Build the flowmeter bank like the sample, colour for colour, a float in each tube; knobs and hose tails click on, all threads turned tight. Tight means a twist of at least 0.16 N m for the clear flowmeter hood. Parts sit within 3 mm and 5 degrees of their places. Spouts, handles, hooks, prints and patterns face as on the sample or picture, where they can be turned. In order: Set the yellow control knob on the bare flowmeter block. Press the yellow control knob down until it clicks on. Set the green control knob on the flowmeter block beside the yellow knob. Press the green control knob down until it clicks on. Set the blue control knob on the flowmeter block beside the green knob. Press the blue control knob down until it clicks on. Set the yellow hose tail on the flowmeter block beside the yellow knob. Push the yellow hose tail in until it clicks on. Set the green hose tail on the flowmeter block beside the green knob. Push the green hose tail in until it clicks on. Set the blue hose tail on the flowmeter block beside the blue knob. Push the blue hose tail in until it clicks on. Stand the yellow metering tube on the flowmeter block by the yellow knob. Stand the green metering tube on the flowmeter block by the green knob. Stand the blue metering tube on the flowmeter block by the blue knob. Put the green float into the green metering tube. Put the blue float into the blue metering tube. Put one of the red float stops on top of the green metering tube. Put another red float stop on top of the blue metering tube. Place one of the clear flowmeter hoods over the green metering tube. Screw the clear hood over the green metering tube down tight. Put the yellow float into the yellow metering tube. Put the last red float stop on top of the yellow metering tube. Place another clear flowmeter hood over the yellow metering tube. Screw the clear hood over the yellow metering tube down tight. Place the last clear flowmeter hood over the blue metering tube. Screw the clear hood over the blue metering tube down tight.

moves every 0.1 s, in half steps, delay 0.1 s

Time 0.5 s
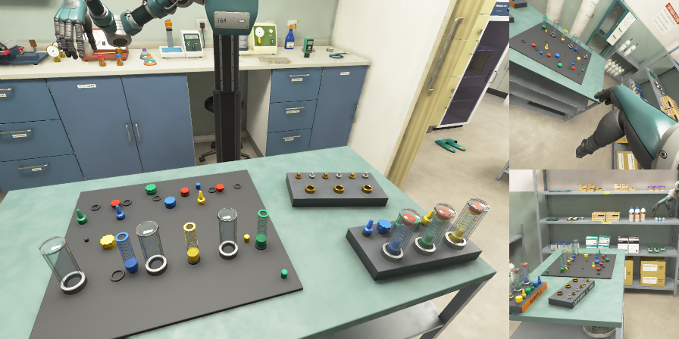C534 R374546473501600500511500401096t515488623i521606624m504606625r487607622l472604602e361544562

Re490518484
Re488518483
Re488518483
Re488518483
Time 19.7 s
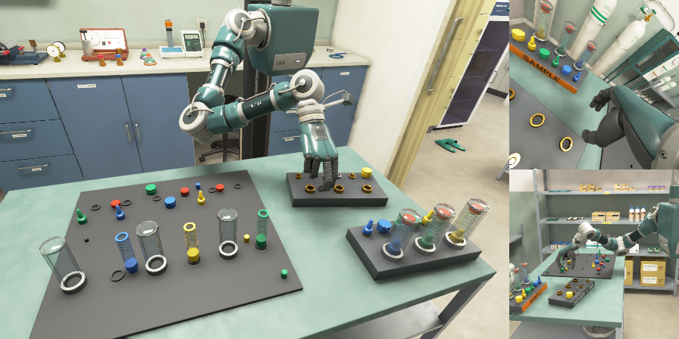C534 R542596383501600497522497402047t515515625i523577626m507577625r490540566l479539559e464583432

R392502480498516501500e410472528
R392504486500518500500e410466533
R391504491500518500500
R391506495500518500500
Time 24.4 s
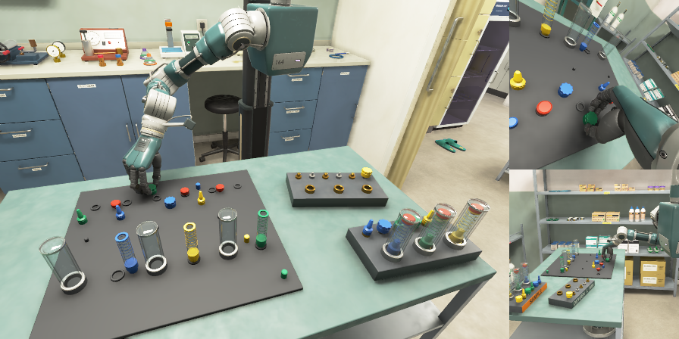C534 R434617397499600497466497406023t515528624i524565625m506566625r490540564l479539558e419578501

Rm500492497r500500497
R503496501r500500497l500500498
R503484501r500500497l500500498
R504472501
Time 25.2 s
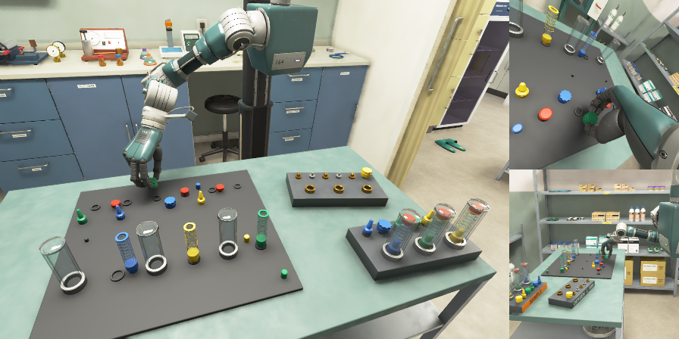C534 R437609396499600497467497406022t515528624i524564625m506565625r490541557l479541552e418577497

R600468458500486500500e493476411
R605474460500486500500e498474408
R609480465499486498500t502516496r500502499e503470408
R610484469499484498500
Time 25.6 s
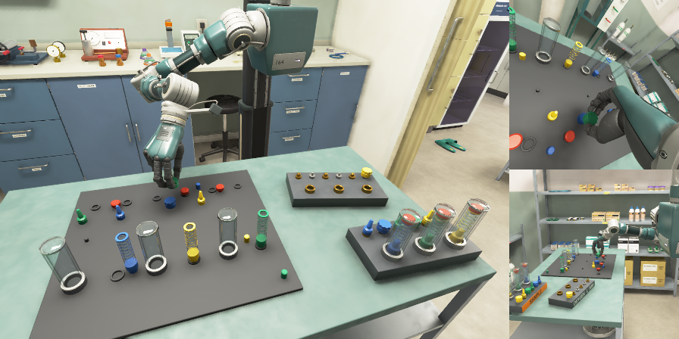C534 R456603387498600497475496403022t515528624i524564625m506565625r490542557l478541552e416572479

R610484475499484498500
R609484480500484500500
R612486487500484500500e541504423
R612488494499484498500
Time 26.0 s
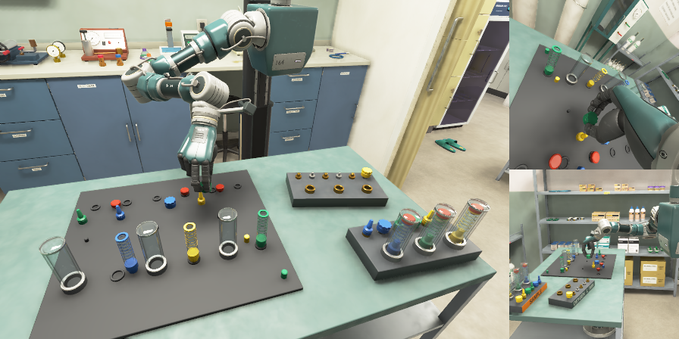C534 R478600381499600497486497401022t515528624i524564625m506565625r490543556l478542551e419564460

R617490502499482498500
R615490508499482498500
R615490514499484498500
R613490521499484498500
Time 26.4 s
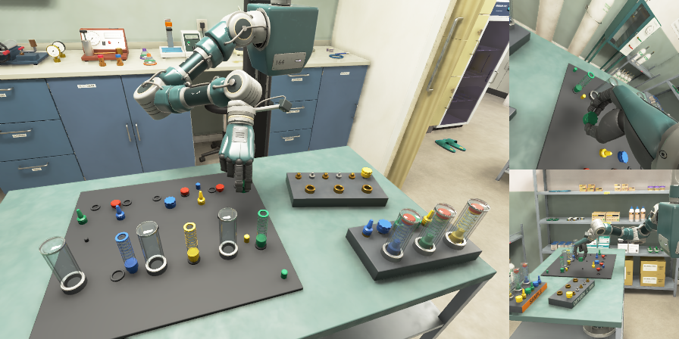C534 R502597380499600497498496400022t515528624i524564625m506565625r490543556l478542551e433573446

R611492530500482500500
R608492537500482500500
R605494542499484498500
R603496547499484498500
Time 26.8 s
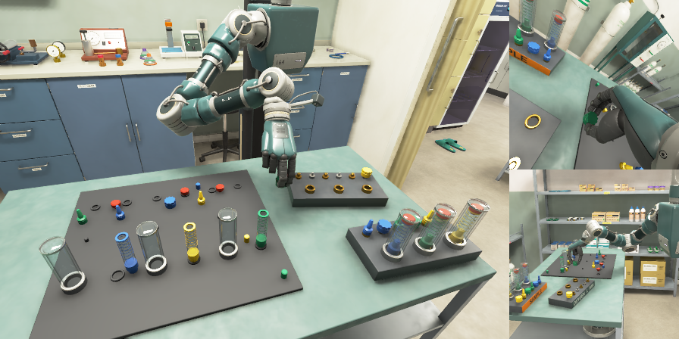C534 R525596385499600496511496401022t515528624i524564625m506565625r490543556l478542551e451581438

R601498554499484498500
R598498560500484500500
R596502565500486500500e576516489
R593504568500486500500e573514492
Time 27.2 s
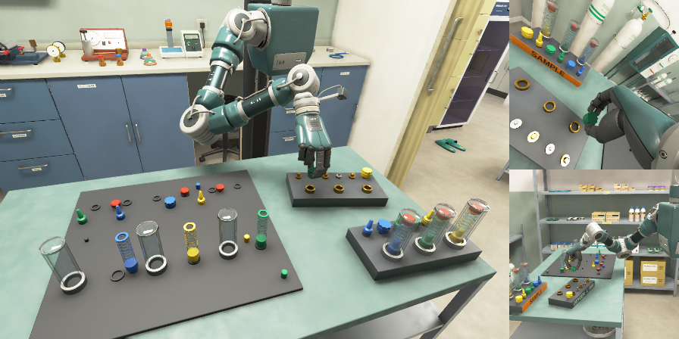C534 R546595395501600496522496403022t515528624i524564625m506565625r490543556l478542551e468587434

R586510568502486499500
R577516565502486499500
R555526551500490500500
R535532535500494500500
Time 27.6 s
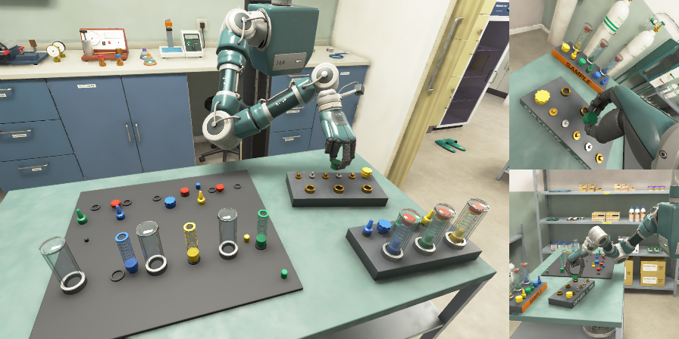C534 R564597409501600497532497405022t515528624i524564625m506565625r490543556l478542551e483590434

R517526518
R507516508
R501508504
Rt503517495i498491498
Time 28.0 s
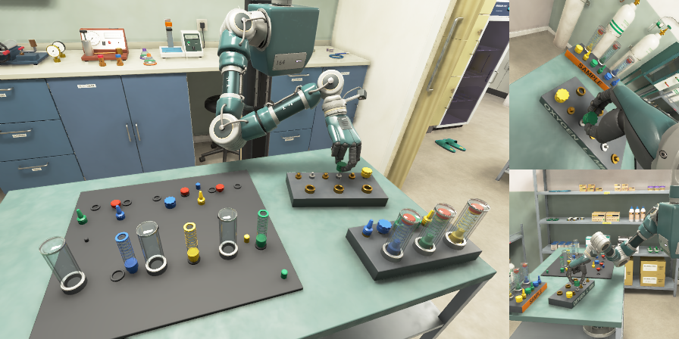C534 R569602413501600497534497406022t515528624i524564625m506565625r490543556l478542551e485593436

hold
hold
hold
hold
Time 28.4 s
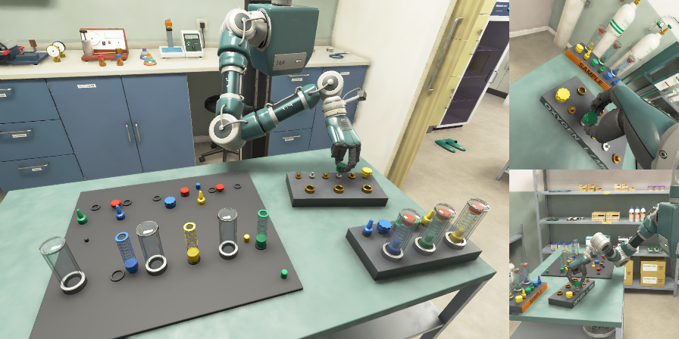C534 R569603413501600497534497406022t516528624i524564626m506565625r490543556l478542551e485593437

R499500504
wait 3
R501498502
Rt501517495
hold
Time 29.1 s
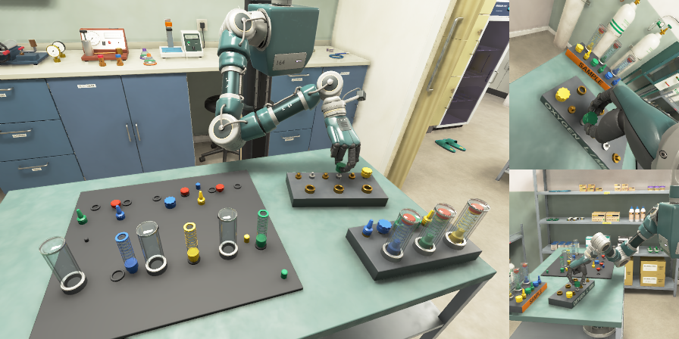C534 R569603413501600497534497406022t516528624i524564626m506565625r490543556l478542551e485593437

hold
R501502504
R502506506
R502512506
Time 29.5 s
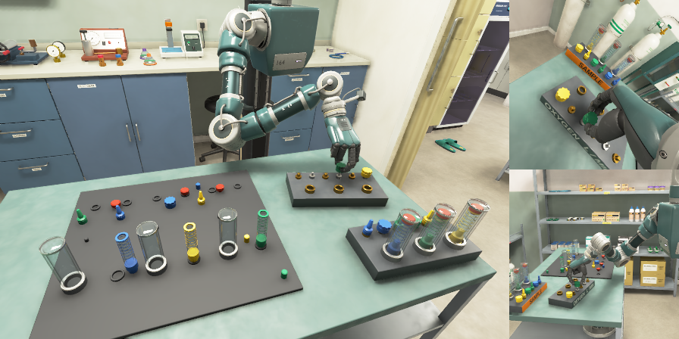C534 R569603413501600497534497406022t516528624i524564626m506565625r490543556l478542551e485593437

R501514504
R501516502
R501516502
R501512502
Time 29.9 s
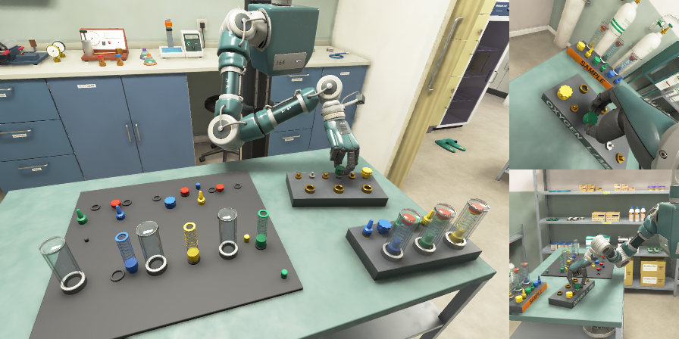C534 R569606414501600497534497406022t516528624i524564626m506565625r490543556l478542551e484594438

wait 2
Rt500509498i499495499m500496499
R499498504t500499500i500499500m500499500
Ri500501500m500501500
R501496502t500499500i500501500m500501500
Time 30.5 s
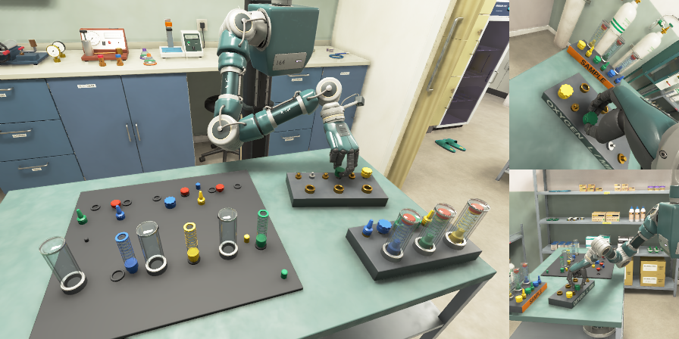C534 R569607414501600497534497406023t515527624i524565626m506566625r490543556l478542551e484594438

R501486502t500498500i500502500m500502500
R503476497t500497500i500502500m500503500
R508474480t500495500i500507500m500506500r500498504l500499502
R512478466i500505500m500504500r500499503l501497503e510480480
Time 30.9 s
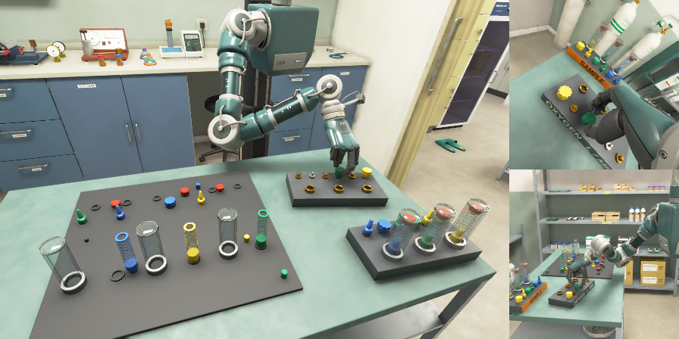C534 R569605413501600497534497406028t515525625i524567626m506568625r490543556l478542551e485593437

R511490471r500498506l501498505e505484484
R507500483r500499505
R502510495r500500504l500500502
R500514500r500500502l500500502
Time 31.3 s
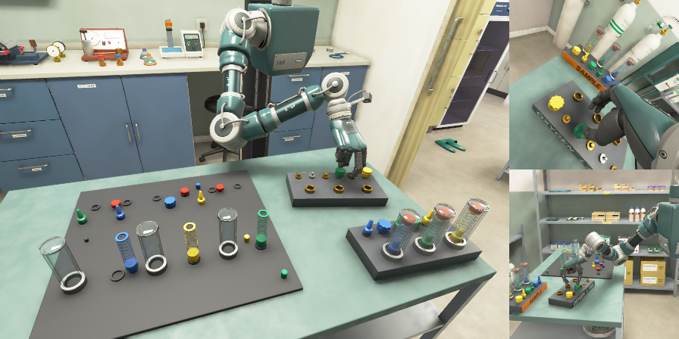C534 R571603407501600497534497406037t515521625i524572626m506572625r490541562l479539556e486591435

R499516503r500500502
R499520504l500500502
R499526504r500500502
R499532503
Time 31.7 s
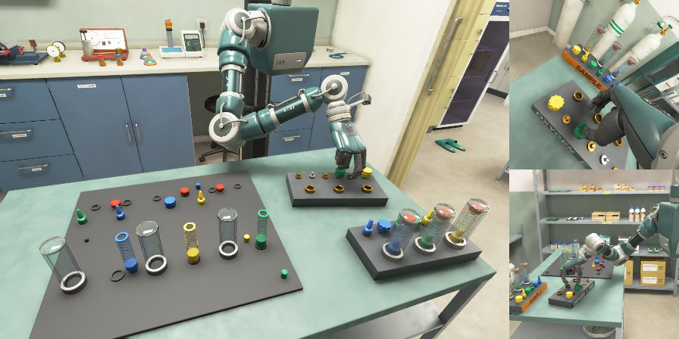C534 R571604407502600497534496406036t515521624i524572626m506572625r490541565l478539558e486591435

hold
Rt500500501
hold
R500530500496500501500t500499501
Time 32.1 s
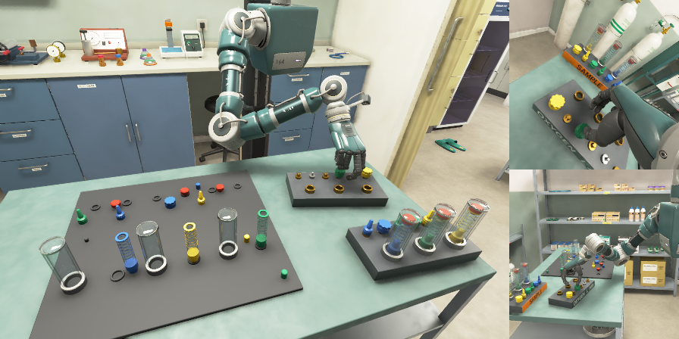C534 R571604407502600498534497406036t515522624i524572626m506572625r490541566l478539559e486591435

hold
hold
R500514500t500496501i500503499m500503500
R498500501t501493501i500505499m500505500
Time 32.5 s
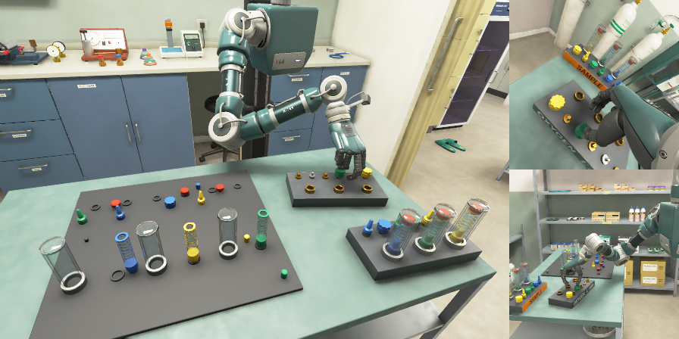C534 R571604407502600498534497406036t515522624i524572626m506573625r490541566l478539559e485591435

R492480496t500491502
R480462490t500491501
R456456475t500498500
R431466458t500502499
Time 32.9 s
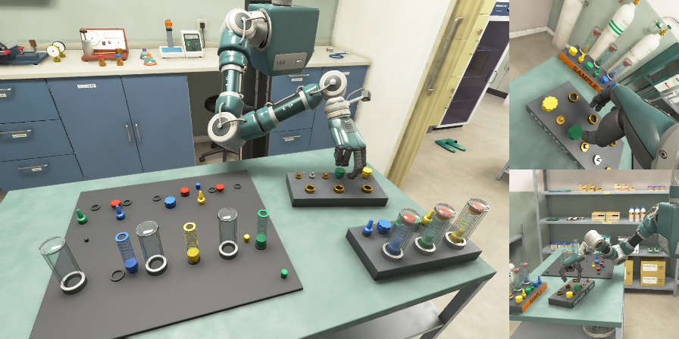C534 R568599405501600497534496406049t515513625i524577625m506577625r490541566l478539559e485590434

R412480445500498500500t500503499e412474490
R403488444e400472498
R397494446e396470510
R397498453498498501500
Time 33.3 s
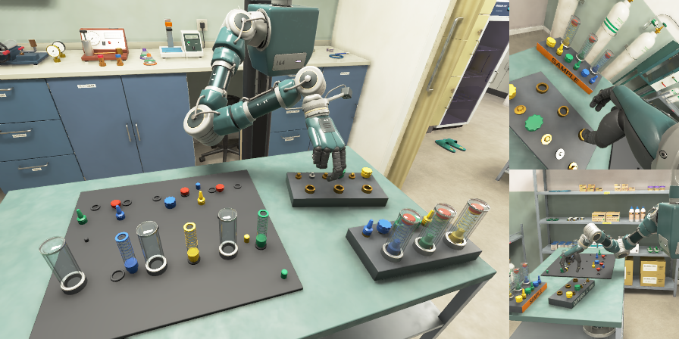C534 R549596394502600497535497406046t515516624i524577625m506577625r490541566l478539559e469585432

R395502458
R392502461
R389504466
R389506470500498500500
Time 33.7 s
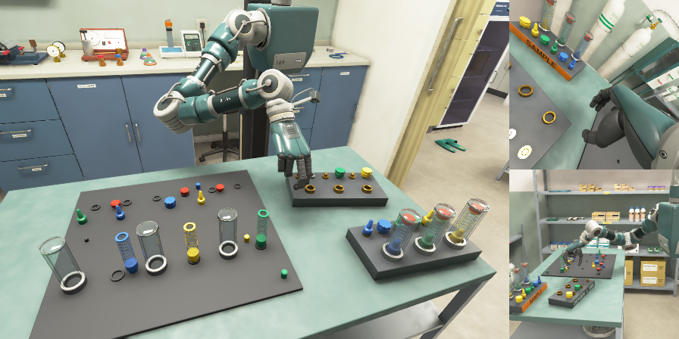C534 R527596384502600496536496407046t515516624i524577625m506577625r490541566l478539559e447578438

R389506477
R390506482
R406506492499498503500
R423506497e434406535
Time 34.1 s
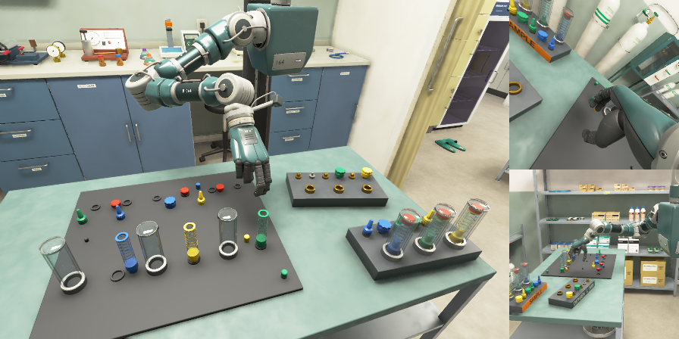C534 R503598379502600497537496407046t515516624i524577625m506577625r490541566l478539559e426565448

R432506498e444370521
R444504498500498500500e459404522
R454502501e478490535
R454506503e486550547
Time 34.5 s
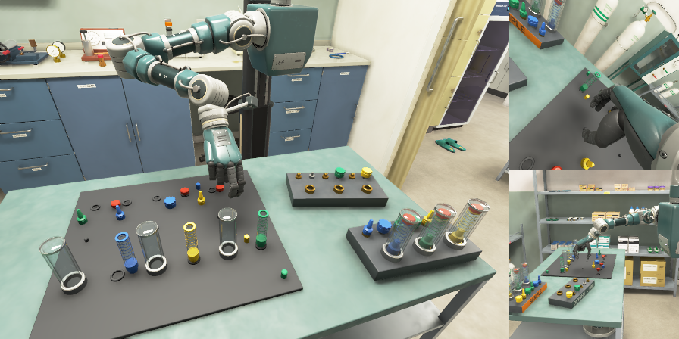C534 R490599379501600496538496408046t515516624i524577625m506577625r490541566l478539559e415544454

R449506505e490554550
R449506505e492542545
R433508508e492546558
R409512512e492552575
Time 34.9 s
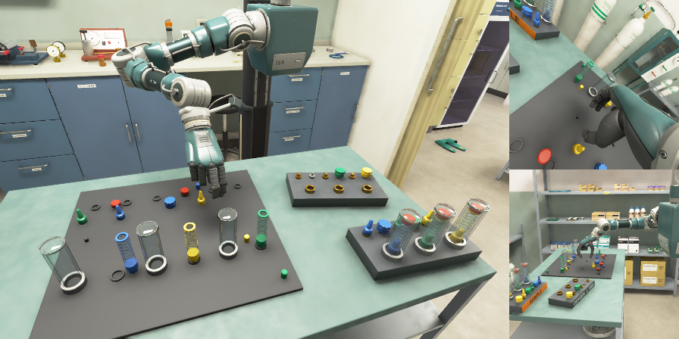C534 R479600379502600496538496408046t515516624i524577625m506577625r490541566l478539559e413553463

R390520518
R389524523500498500500
R410530520
R437534515
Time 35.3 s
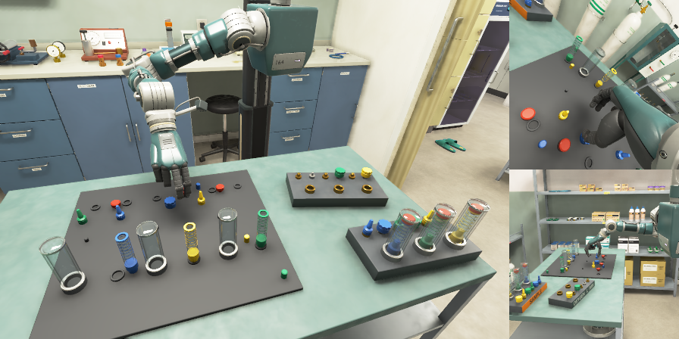C534 R457605383502600496539496408046t515516624i524577625m506577625r490541566l478539559e412563479

R467532509
R487524505
R499514503
hold
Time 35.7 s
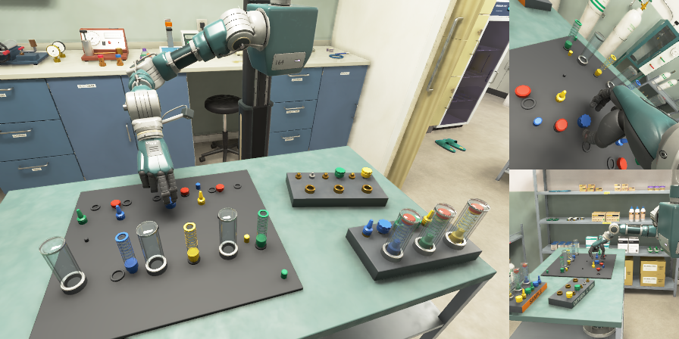C534 R450611384502600496539496408046t515516624i524577625m506577625r490541566l478539559e412566485

hold
hold
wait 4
R503510501t500505500i500496500m500495500
R503518501
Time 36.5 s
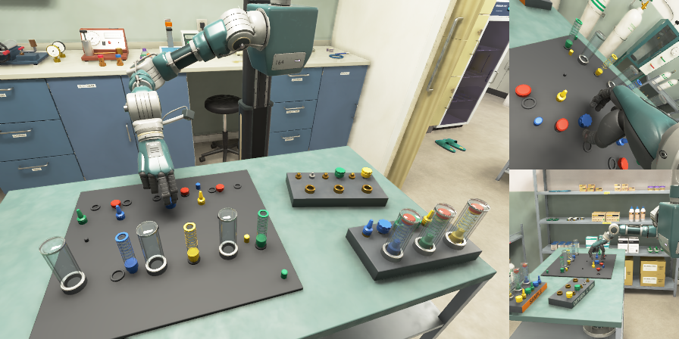C534 R451611384502600496539496408046t515516624i524577625m506577625r490541566l478539559e412567485

R503524501i500496500m500495500
R503522501t500504500i500496500m500495500
R503516501i500496500m500495500
Rt500504500i500496500m500495500
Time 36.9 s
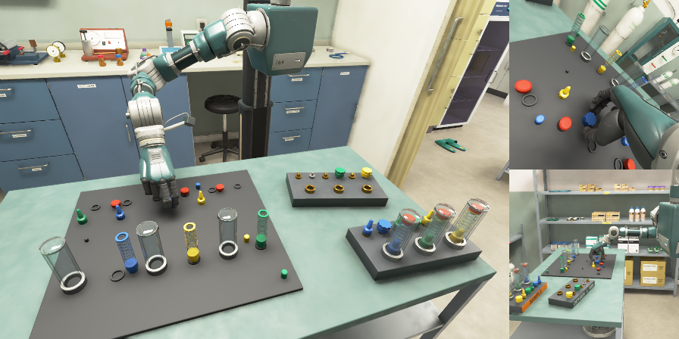C534 R451616384502600496539496408034t515522624i524571625m506570625r490541566l478539559e413568485

Rt500504500i500496500m500495500
Rt500504500i500496500m500495500
Rt500504500i500496500m500495500
R501500502t499499500i500496501m500500499
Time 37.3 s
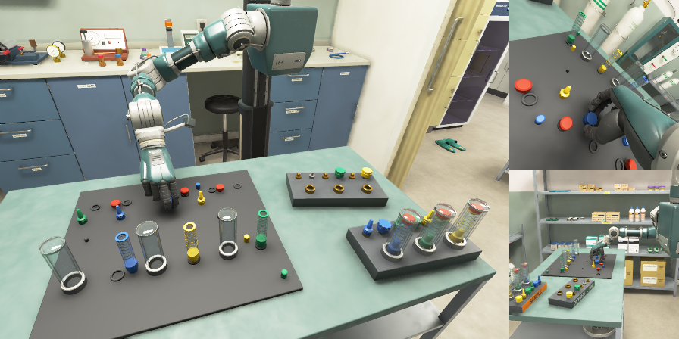C534 R451616384502600496539496408025t516525625i524566625m506565626r490541566l478539559e413568485

Ri500496500m500501499
Rt500503500i499500500m500498500
Rt501510498i499498499m500495499r500500499
Rt501515497i499496499m500493498r500500497l501500497
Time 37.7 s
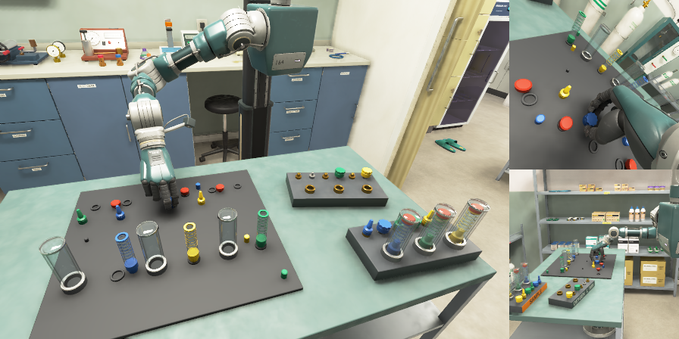C534 R451617384502600496539496408025t515525625i524564626m506564626r490541566l478539559e413568485

R503498501i499494498m500493497
R503486501m499492497r500500497
R505470502r500500497l501501498
R513454502500498500500r500500497l501501498
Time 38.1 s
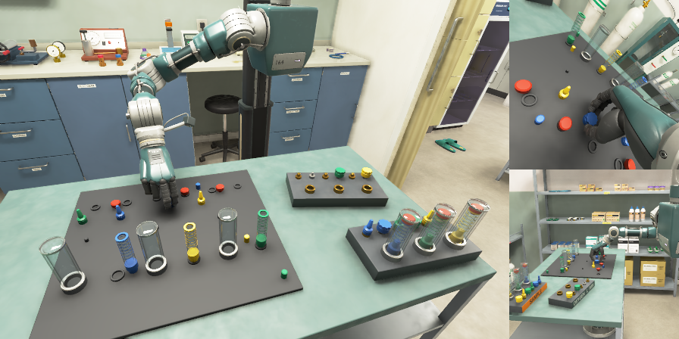C534 R451615384502600496539496408023t515526625i523564625m506564625r490541563l479539556e413568485

R526444502501494502500e492476482
R552444499501488502500r500500497l500500498e492472469
R577450497500484500500e495470455
R597462499500480500500r500501497l500500498e498470446
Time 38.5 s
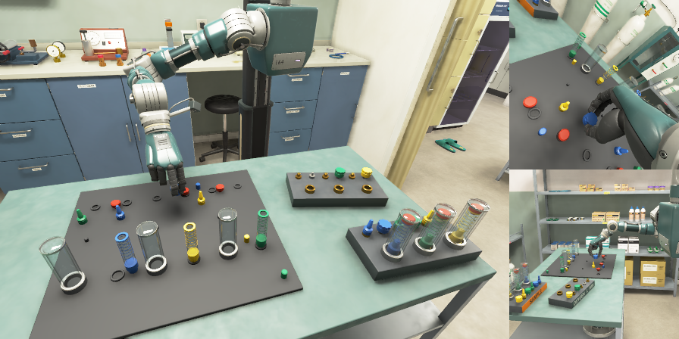C534 R458604384501600497544496410023t515526625i523564625m506563625r490541559l479540554e412564482

R605468504500478500500e499462441
R611476509500476500500
R612480513499476498500t501515496i500494498r499501499l500501499
R611484517499476498500t500514496
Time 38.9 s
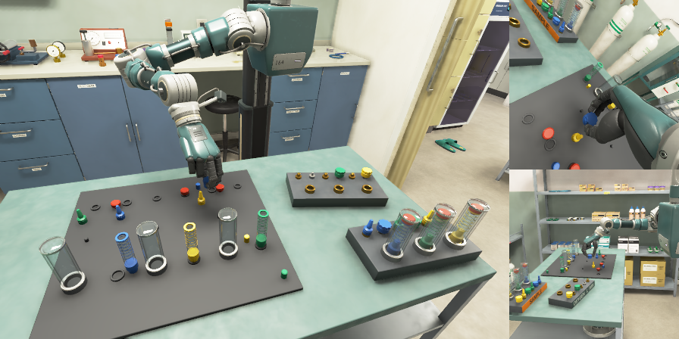C534 R480598384501600497558497419023t515526625i523564625m506563625r490541557l479540552e411556469

R609486522500476500500t500516495i499493498m500492497
R601488525500478500500t501517495m500491497r500501499l500501499
R596488527499478498500t501518495i499492498e548332412
R598492534499478498500e569360417
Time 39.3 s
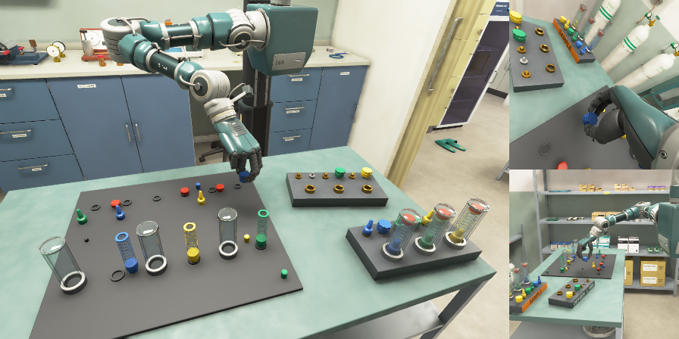C534 R501596388501600497570497429022t515527624i524564625m506563625r490543556l478542551e415533452

R607496542501476497500e579408422
R607496546499474498500
R604496551499474498500
R600500557500476500500
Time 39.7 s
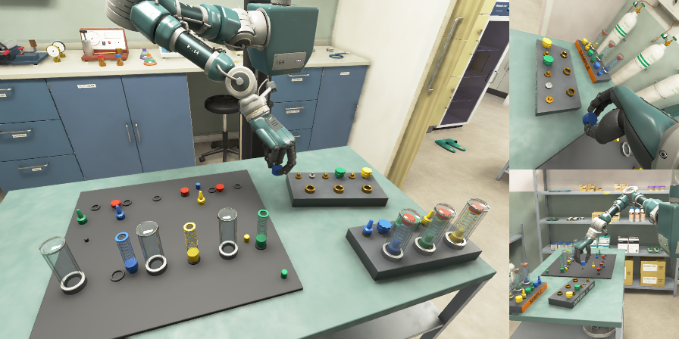C534 R522595396502600497582497443022t515527624i524564625m506563626r490543556l478542551e430510436

R596502560502476499500
R590510558502478499500e581482453
R583516556499480498500e581488458
R562526546499484498500
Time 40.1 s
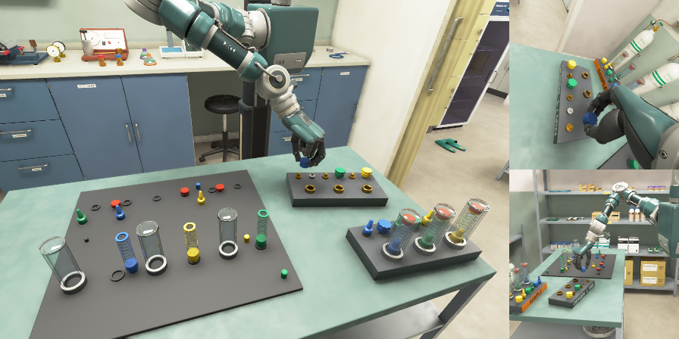C534 R542596407502600499590497457022t515527624i524564625m506563626r490543556l478542551e447504424

R538532531499490498500
R516530516500496500500e522518484
R504520507500498500500e516504492
Re508498497
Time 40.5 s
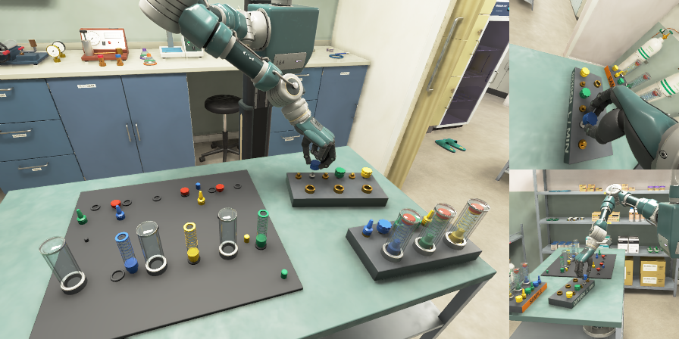C534 R549602412503600498593497463022t515527624i524564625m506563626r490543556l478542551e457507418

R501502502m500490496
R501500502
hold
hold
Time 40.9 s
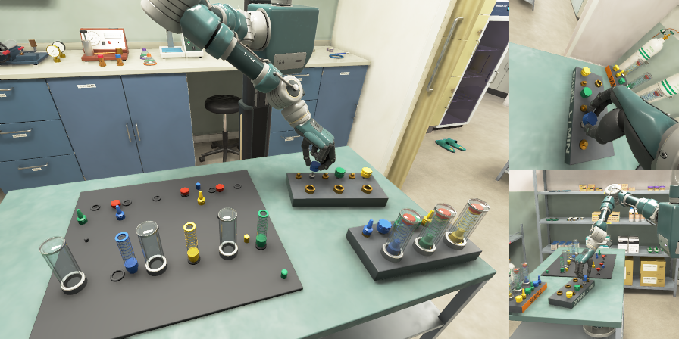C534 R549603412503600499593497463022t515527624i524564625m506563626r490543556l478542551e458507418

hold
Rt500512497i499495499m500492497
hold
hold
R496504501t501513497
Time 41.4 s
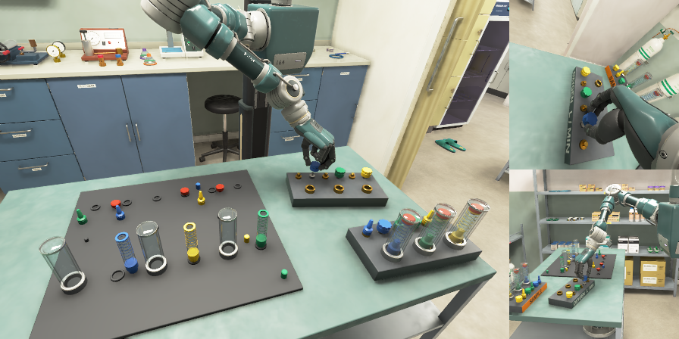C534 R549603412503600499593497463022t515527624i524564625m507563626r490543556l478542551e458507418

R493508498
R494514500e497506499
R498516501e505506496
R501516504e507508496
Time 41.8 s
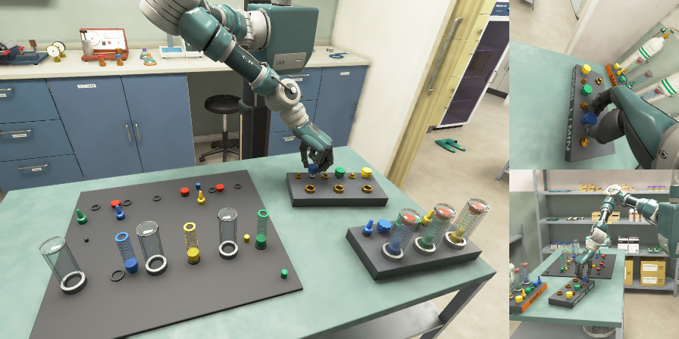C534 R548605412503600499593497463022t516526624i524564625m507563626r490543556l478542551e457508418

R501516504e507508496
Ri499494498e501506497
R501504504
hold
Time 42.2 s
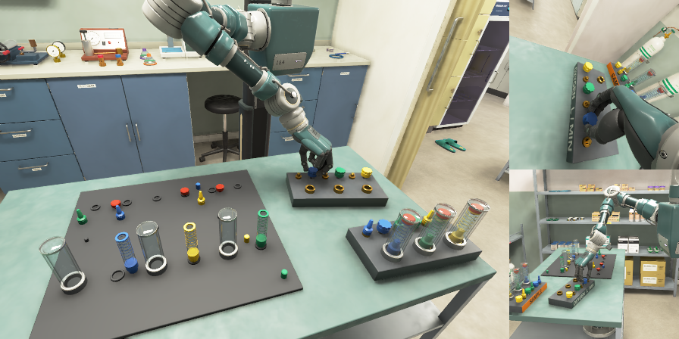C534 R548607411503600498593497463022t515526624i524564625m507563626r490543556l478542551e459509417

Rt501514497
Rt501511498i499495499m499494498
R499500504t500504499i500498499m500498499
R499498504t500499500i500501500m500501500
Rt500499500i500501500
R501496502t500498500i500502500m500501500
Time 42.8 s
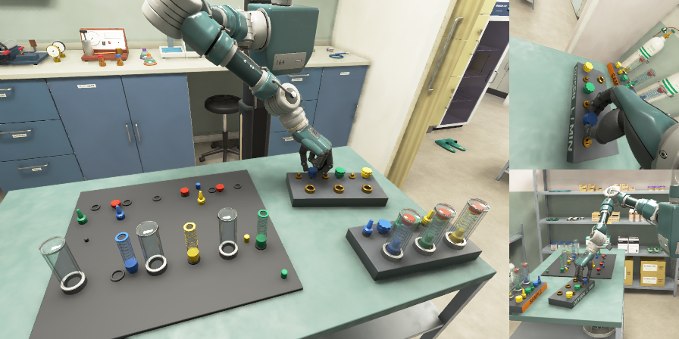C534 R548607412503600498593497463024t515525625i524565625m506565626r490543556l478542551e459509417

R503486501t500498500i500502500m500502500
R506476500t500495500i500506500m500507500r500499501l500499501
R521474495t500496500r500497503l501497503
R534480488t500498500r500498506l500499504
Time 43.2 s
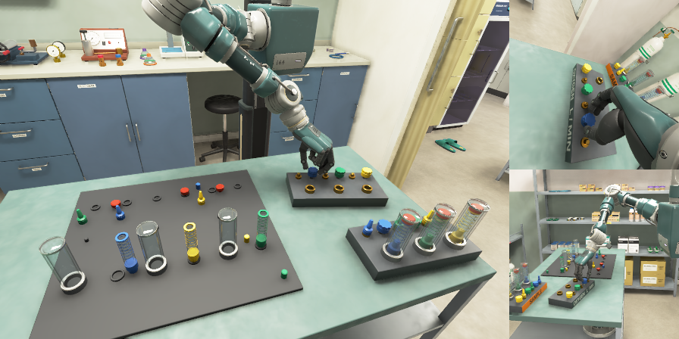C534 R548605411503600499593497463031t515523625i524568625m506568626r490542556l478542551e459507418

R532490489r500499504l500499503
R519500494499500498500r500500503l501500505
R506510500t500501500i499501500r500500502l501499504
R501514502r500500502l501500504
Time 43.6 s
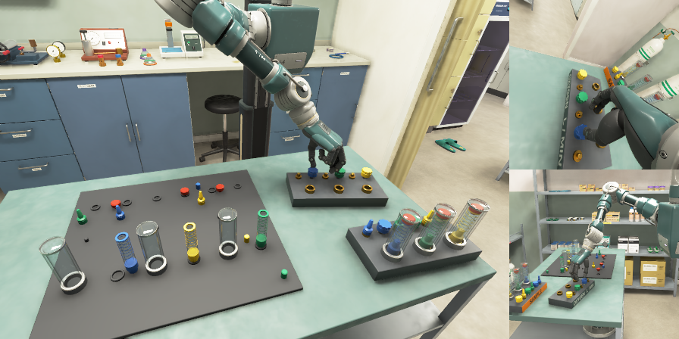C534 R554603409503600499593497463037t515520625i524572625m506572626r490540562l478539556e465504416

R501516502r500500502l500500502
R501520504m500500499r500500502
R499526503r500500502e509516495
R499532503
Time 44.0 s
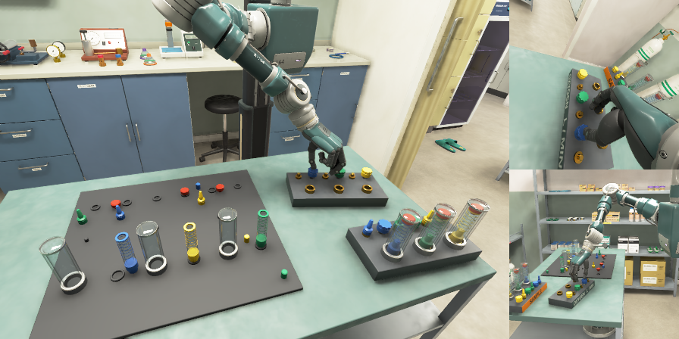C534 R554604409504600498593496463037t514520624i523573625m506572626r490540564l479539559e465506416

R498530501500500500500r500500501
hold
R498530501t502501501
R498530501t502501501
